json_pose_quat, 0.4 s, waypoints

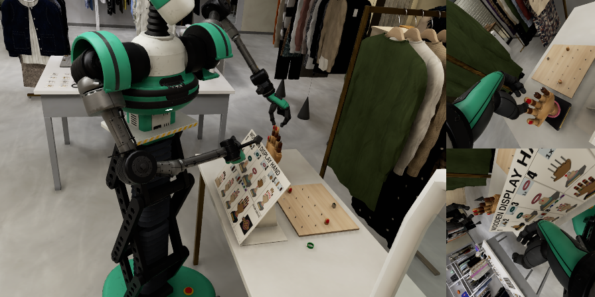R 124 291 276, -78 63 4, 25 37 -90, 28, tips 15 25 124, 21 69 125, 4 68 125, -12 69 122, -28 71 109. L 121 581 283, 5 2 -100, -86 -50 -6, 20, tips 15 -29 124, 24 -65 125, 6 -65 125, -10 -41 61, -22 -40 57. Base. Camera 909 -697 937, -57 67 -48, 72 69 10
{"right": {"position": [0.124, 0.291, 0.276], "rotation": [0.706, -0.540, -0.432, 0.154], "gripper": 0.028, "thumb": [0.015, 0.025, 0.124], "index": [0.021, 0.069, 0.125], "middle": [0.004, 0.068, 0.125], "ring": [-0.012, 0.069, 0.122], "little": [-0.028, 0.071, 0.109]}, "left": {"position": [0.121, 0.581, 0.283], "rotation": [0.023, -0.867, 0.497, -0.017], "gripper": 0.020, "thumb": [0.015, -0.029, 0.124], "index": [0.024, -0.065, 0.125], "middle": [0.006, -0.065, 0.125], "ring": [-0.010, -0.041, 0.061], "little": [-0.022, -0.040, 0.057]}, "base": [0.000, 0.000, 0.000]}

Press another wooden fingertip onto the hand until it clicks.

{"right": {"position": [0.125, 0.290, 0.276]}, "left": {"position": [0.122, 0.581, 0.286], "rotation": [0.022, -0.867, 0.498, -0.017], "gripper": 0.021, "middle": [0.006, -0.064, 0.125], "ring": [-0.010, -0.041, 0.063], "little": [-0.022, -0.040, 0.058]}}
